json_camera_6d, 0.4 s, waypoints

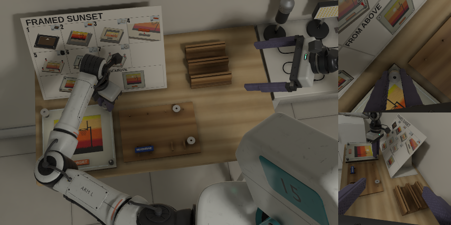R 241 -132 1207, -81 0 59, 27 -89 37, 128. L -207 -26 1405, 0 38 92, 84 50 -21, 25. Base. Camera 2131, 0 -38 -92
{"right": {"position": [0.241, -0.132, 1.207], "rotation": [-0.526, -0.454, -0.719, 0.267, -0.891, 0.368], "gripper": 0.128}, "left": {"position": [-0.207, -0.026, 1.405], "rotation": [0.545, -0.775, 0.321, 0.838, 0.503, -0.210], "gripper": 0.025}, "base": [0.000, 0.000, 0.000]}

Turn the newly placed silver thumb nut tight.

{"right": {"position": [0.241, -0.132, 1.208], "rotation": [-0.523, -0.460, -0.718, 0.266, -0.888, 0.374], "gripper": 0.128}, "left": {"position": [-0.208, -0.025, 1.403], "rotation": [0.989, -0.138, 0.052, 0.148, 0.914, -0.379], "gripper": 0.020}, "base": [0.000, 0.000, 0.001]}
